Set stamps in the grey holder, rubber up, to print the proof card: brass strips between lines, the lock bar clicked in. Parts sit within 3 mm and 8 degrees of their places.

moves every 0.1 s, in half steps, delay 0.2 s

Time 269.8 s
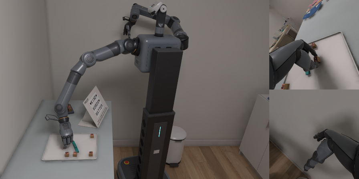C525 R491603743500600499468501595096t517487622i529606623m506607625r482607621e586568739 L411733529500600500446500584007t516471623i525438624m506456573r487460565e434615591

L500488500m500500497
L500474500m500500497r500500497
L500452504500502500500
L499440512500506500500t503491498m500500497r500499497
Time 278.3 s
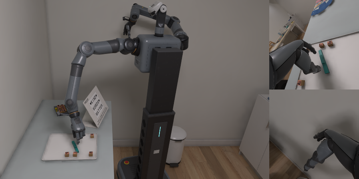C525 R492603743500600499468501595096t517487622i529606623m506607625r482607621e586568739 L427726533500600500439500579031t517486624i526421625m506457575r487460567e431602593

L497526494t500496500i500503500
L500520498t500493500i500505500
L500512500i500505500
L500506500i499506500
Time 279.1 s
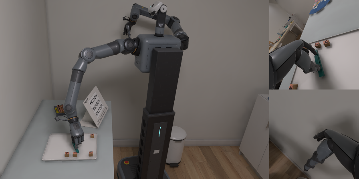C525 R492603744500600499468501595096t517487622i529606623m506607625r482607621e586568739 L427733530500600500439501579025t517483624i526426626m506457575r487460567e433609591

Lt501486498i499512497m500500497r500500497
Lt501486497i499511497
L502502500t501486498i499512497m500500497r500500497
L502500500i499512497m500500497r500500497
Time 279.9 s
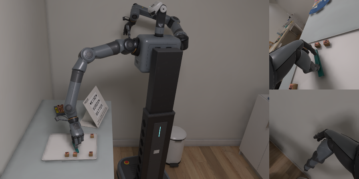C525 R491603743500600499468501595096t517487622i529606623m506607625r482607621e586568739 L426733530500600500439500579020t516480623i526429624m506457569r487460561e433609591

hold
Lt503487498m500500497r500499498
L500498500
L500490500
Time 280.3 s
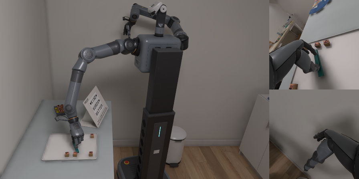C525 R492603743500600499468501595096t517487622i529606623m506607625r482607621e586568739 L426733530500600500439500579020t516480623i526429624m506457566r487459558e433609591

L500476500m500499499r500499499
L500454502
L493440509
L478444530
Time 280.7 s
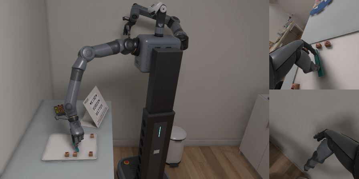C525 R491603743500600499468501595096t517487622i529606623m506607625r482607621e586568739 L426728530500600500439500579021t516480624i526429624m506456564r487458557e431604592

L459460553
L438480581
L425496600
L418502609
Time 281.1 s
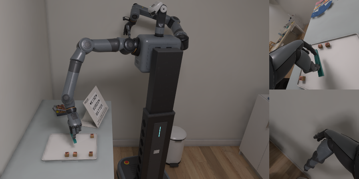C525 R492603743500600499468501595096t517487622i529606623m506607625r482607621e586568739 L416719544500600500439500579021t516480624i526429624m506456564r487458557e428594599

L418502609
L418502609
L420502609
L426502610e488526529
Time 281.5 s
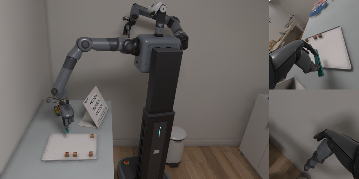C525 R491603743500600499468501595096t517487622i529606623m506607625r482607621e586568739 L398719567500600500439500579021t516480624i526429624m506456564r487458557e426595604

Re500496500 L434502613e488528535
L459502620
L486502627
L506502632
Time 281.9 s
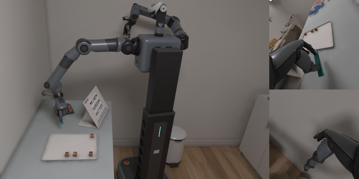C525 R491603743500600499468501595096t517487622i529606623m506607625r482607621e586568739 L387720589501600500439500579021t516480624i526429624m506456564r487458557e423600611

L516502633
L518502635
L520504633
L516512631
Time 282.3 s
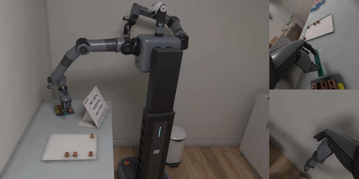C525 R492603743500600499468501595096t517487622i529606623m506607625r482607621e586568739 L390720618501600500439500579021t516480624i526429624m506456564r487458557e421602618

L515522621498500500500
L513524590
L509522556
L505512525
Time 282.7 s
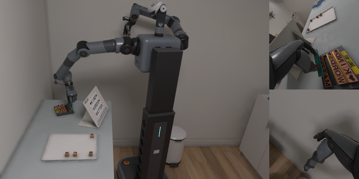C525 R491603744500600499468501595096t517487622i529606623m506607625r482607621e587568739 L393724643501600499439501579021t516480624i526429624m506456564r487458557e421610628

hold
L500500498
hold
Lt503485497i499515496r500499500
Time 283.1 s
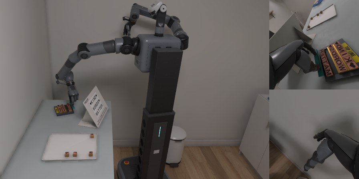C525 R492603743500600499468501595096t517487622i529606623m506607625r482607621e586568739 L394725646501600500439501579021t516480624i526429624m506456564r487458557e421613630

L500504502500502502500t503478495i498521494
L500508504495502505500t503477494i498522493
L499514508491502509500t504476494i498523493
L497518510491504511500i498522493
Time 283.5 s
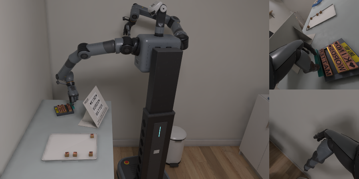C525 R491603743500600499468501595096t517487622i529606623m506607625r482607621e586568739 L393726646499600498439501580020t515479623i526430624m506456564r486457557e421613630

L497514508493504507500t505478495i498521494m500499499
L494508501
L490502497500500502500t505480496i498519495
L487500492502500502500t505481496i498518495
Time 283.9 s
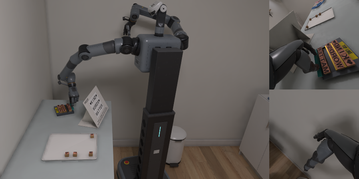C525 R491603744500600499468501595096t517487622i529606623m506607625r482607621e586568739 L392729647494600493441502581020t515479623i526430625m506455563r486457557e422617634

L485500490t505483497i499516496
L487500490t505485497i499515496
L491500493502500500500t504486497i499514496
L495500495504500500500i499513497
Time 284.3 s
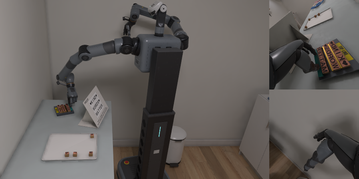C525 R492603743500600499468501595096t517487622i529606623m506607625r482607621e586568739 L389729646493600494441501581021t517480624i526430625m506455563r486457557e422617634

L499502496508502501500
L500502496510502501500t502485497i499515496
L500502496508500501500t502484497i498516496
L503502494
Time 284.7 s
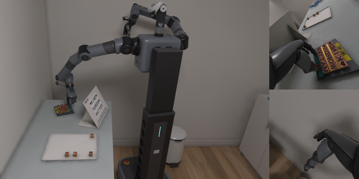C525 R491603743500600499468501595096t517487622i529606623m506607625r482607621e586568739 L388730645492600499442496581021t517480623i526429625m506455563r486457557e422616631

L503500494502500498500
L503500494
L500500496500500498500
L500500498498500498500t503485497i499514496
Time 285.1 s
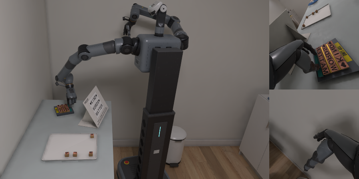C525 R491603743500600499468501595096t517487622i529606623m506607625r482607621e586568739 L389730644493600501441495581021t516479623i526429625m506455563r486457557e422615630

L498502502497500494500
L496504503495500489500
L498504504495500489500i499516496
L500504504495500493500t503483496i499517495
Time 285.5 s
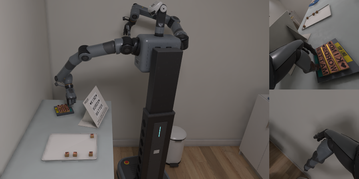C525 R492603743500600499468501595096t517487622i529606623m506607625r482607621e586568739 L389731644498600499441500581021t517479623i526429625m506455563r486457557e423619632

L500502502t503482496i499518495
hold
hold
hold
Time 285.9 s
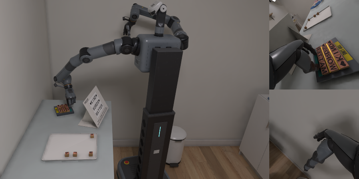C525 R491603743500600499468501595096t517487622i529606623m506607625r482607621e586568739 L389731644501600497441503581021t516479623i526429625m506455563r486457557e423621634

L500502500
L500504500
L500508500
L500512500
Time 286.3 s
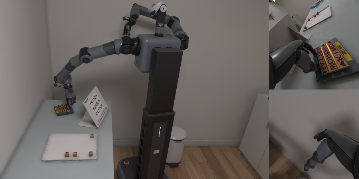C525 R492603743500600499468501595096t517487622i529606623m506607625r482607621e586568739 L389732644501600497441503581021t516479623i526429625m506455563r486457557e424622634

L500516500
L500520500
L500526500500502498500
L500530502t502482496
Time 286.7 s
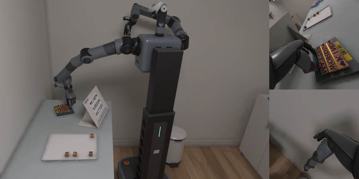C525 R493603743500600499468501595096t517487622i529606623m506607625r482607621e586568739 L389732644500600497441502581021t516479623i526429625m506455563r486457557e424623635

L500530502t502481496i498520494
Lt502479495i498522493
L500526500t502478495i498523493
L502522500i498524493
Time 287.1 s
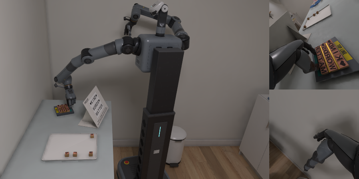C525 R493603743500600499468501595096t517487622i529606623m506607625r482607621e586568739 L388733644499600498441501581020t516478623i526428625m506455563r486457557e424624635

L502514500t503477494
L502506500
L502504500
L502500502t502478495
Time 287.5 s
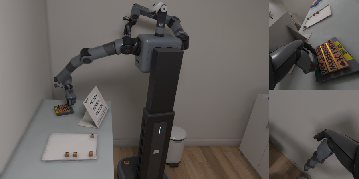C525 R492603743500600499468501595096t517487622i529606623m506607625r482607621e586568739 L389733644500600498441502581020t516478623i526428625m506455563r486457557e424622634

hold
Lt502480495i498521493
Lt502482496i498520494
Lt502483496i498518495
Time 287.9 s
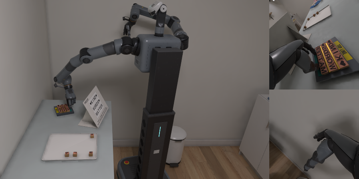C525 R492603743500600499468501595096t517487622i529606623m506607625r482607621e586568739 L389732644501600497441502581020t516478623i526428625m506455563r486457557e424622634

Lt502484497
L500498500
L500494500
hold
L500494502
hold
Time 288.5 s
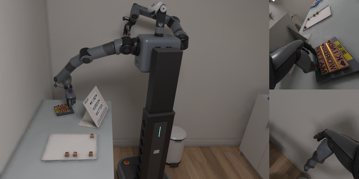C525 R491603743500600499468501595096t517487622i529606623m506607625r482607621e586568739 L389732644501600497442503581021t516478623i526429625m506455563r486457557e424622634

Li499517496
hold
Lt502485497i499516496
Lt502487497
Lt502488497i499515496
Lt501491498i499511497
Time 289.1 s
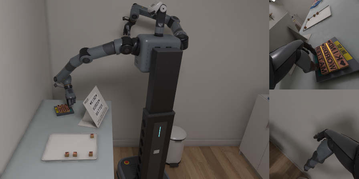C525 R491603743500600499468501595096t517487622i529606623m506607625r482607621e586568739 L389732644501600497442503581020t516478623i526428625m506455563r486457557e424622634

L502494500t500497499i500504499
Lt500501500i500499500
L500494500i500498500
Lt500502500i500498500
Lt500503500i500497500
Lt500507500i500495500m500501504r500501503
